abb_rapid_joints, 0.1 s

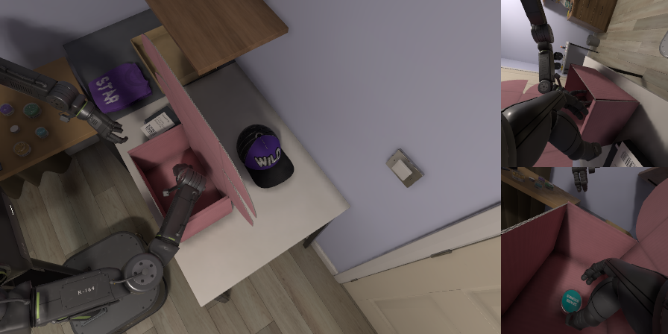R joints 62 15 -76 60 96 -60 -42, 541 14 90, -21 1 -98, 20 98 -3, 56, tips 13 5 105, 20 74 105, 6 74 105, -8 34 55, -18 33 49. L joints 103 80 -124 126 90 -25 -60, 446 230 206, 53 1 -85, -2 100 0, 48, tips 13 -9 104, 20 -70 105, 5 -70 105, -9 -34 56, -18 -33 50. Torso joints 775. Base. Camera 532 -481 1169, 22 35 -91, 85 -52 0
T_ROB_R: MoveAbsJ [62.1,15.5,-76.2,60.4,95.9,-60.4,-41.6], vmax, fine, tool0;
T_ROB_R: g_MoveTo 56.4;
T_ROB_R: Set_thumb [12.9,4.9,104.7];
T_ROB_R: Set_index [19.5,73.6,105.5];
T_ROB_R: Set_middle [5.8,74.2,105.5];
T_ROB_R: Set_ring [-8.4,33.8,54.9];
T_ROB_R: Set_little [-18.1,33.0,48.6];
T_ROB_L: MoveAbsJ [103.2,79.5,-123.6,126.1,89.8,-25.1,-59.8], vmax, fine, tool0;
T_ROB_L: g_MoveTo 48.0;
T_ROB_L: Set_thumb [12.6,-9.0,104.1];
T_ROB_L: Set_index [19.8,-69.8,105.2];
T_ROB_L: Set_middle [5.2,-69.6,104.9];
T_ROB_L: Set_ring [-8.5,-33.7,55.9];
T_ROB_L: Set_little [-18.3,-33.2,49.6];
Set_torso [775.3];
Set_base [0.0,0.0,0.0];

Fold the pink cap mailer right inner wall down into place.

T_ROB_R: MoveAbsJ [67.4,24.4,-77.9,75.4,92.2,-65.5,-37.2], vmax, fine, tool0;
T_ROB_R: Set_thumb [12.9,4.7,104.7];
T_ROB_R: Set_index [19.5,73.4,105.4];
T_ROB_R: Set_middle [5.8,74.4,105.5];
T_ROB_R: Set_ring [-8.4,34.1,55.0];
T_ROB_R: Set_little [-17.9,33.0,48.6];
T_ROB_L: g_MoveTo 48.3;
T_ROB_L: Set_thumb [12.7,-9.5,104.1];
T_ROB_L: Set_index [19.7,-69.2,105.2];
T_ROB_L: Set_middle [5.2,-69.0,104.8];
T_ROB_L: Set_ring [-8.5,-33.8,56.1];
T_ROB_L: Set_little [-18.1,-33.3,49.6];
Set_base [-0.1,0.0,0.0];
